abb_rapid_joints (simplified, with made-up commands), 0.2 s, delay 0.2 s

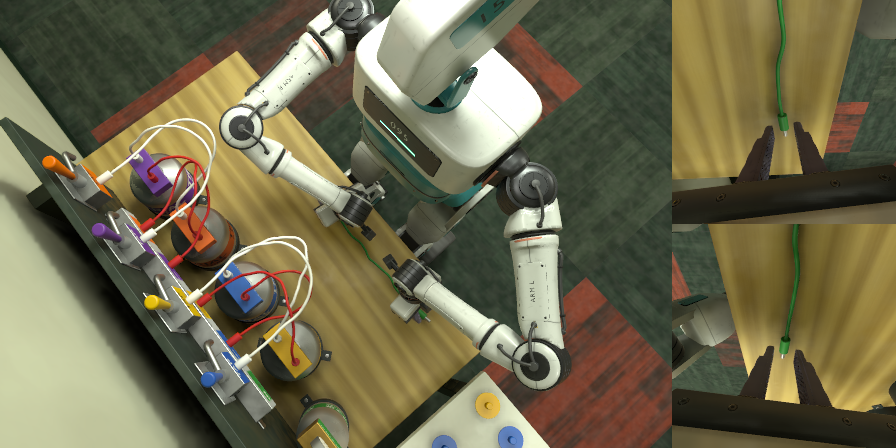R joints 82 2 -117 108 -94 90 27, 258 -85 42, -7 -43 -90, 99 -15 0, 32. L joints 85 53 -123 131 -118 84 1, 280 298 42, -3 33 -94, -100 -10 0, 32. Torso joints 344. Base. Camera 499 213 1354, -16 -17 -97, -75 67 0
T_ROB_R: MoveAbsJ [82.4,2.2,-117.1,108.1,-94.2,89.7,27.3], v10, fine, tool0;
T_ROB_R: g_MoveTo 32.5;
T_ROB_L: MoveAbsJ [85.4,53.2,-123.3,131.0,-118.1,84.2,0.6], v10, fine, tool0;
T_ROB_L: g_MoveTo 32.3;
Set_torso [343.7];
Set_base [0.0,0.0,0.0];

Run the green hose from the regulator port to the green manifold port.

T_ROB_R: MoveAbsJ [79.8,1.4,-119.5,105.1,-96.8,87.9,26.4], v60, fine, tool0;
T_ROB_L: MoveAbsJ [81.8,51.4,-124.2,128.0,-121.3,81.9,1.5], v80, fine, tool0;
Set_base [-0.1,0.0,0.0];
